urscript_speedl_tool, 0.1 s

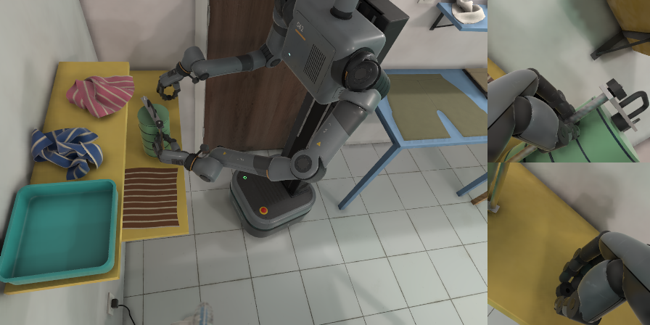R -200 968 985, -5 100 -1, -98 -5 -21, 18, tips 17 28 123, 25 63 125, 6 63 125, -13 42 57. L -181 878 688, -47 -1 88, 88 0 47, 0, tips 17 -42 123, 24 -53 124, 6 -51 123, -13 -55 120. Base. Camera 1026, 11 82 56, 99 -14 0

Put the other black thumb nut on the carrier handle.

speedl(in_tool([0.075, 0.018, -0.122, 0.00, 0.01, -0.22]), a=5) # right
rq_move(248) # right
set_thumb([0.000, 0.000, 0.000]) # right
set_index([0.000, 0.000, 0.000]) # right
set_middle([0.000, 0.000, 0.000]) # right
set_ring([0.000, 0.000, 0.000]) # right
speedl(in_tool([0.000, 0.000, 0.000, 0.00, 0.00, 0.00]), a=5) # left
rq_move(255) # left
set_thumb([0.000, 0.000, 0.000]) # left
set_index([0.000, 0.000, 0.000]) # left
set_middle([0.000, 0.000, 0.000]) # left
set_ring([0.000, 0.000, 0.000]) # left
set_base([0.000, 0.000, 0.00])
